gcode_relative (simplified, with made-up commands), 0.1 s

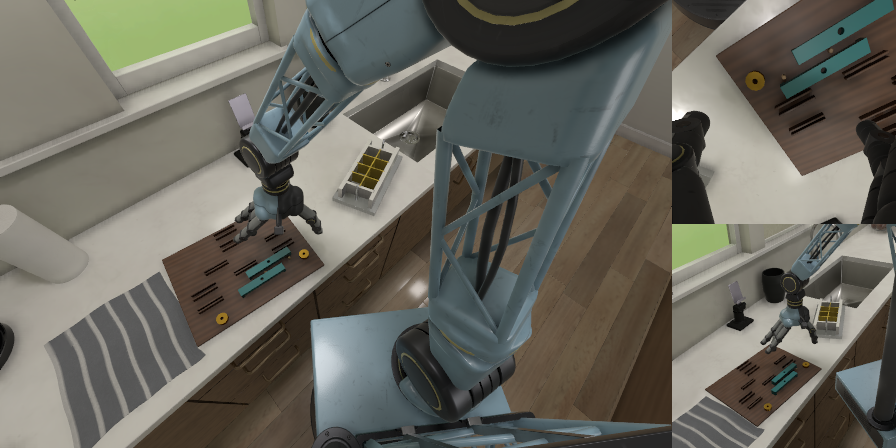R 427 289 1045, 1 5 -100, 4 100 5, 152, tips 0 -89 176, 30 119 162, 0 87 178, -30 122 159. Camera 11 196 1676, 55 -6 -83, -11 -99 0

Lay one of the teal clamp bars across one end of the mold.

G91 G1 X-16.6 Y15.6 Z0.0 A-0.5 B0.0 C6.2 S152.3
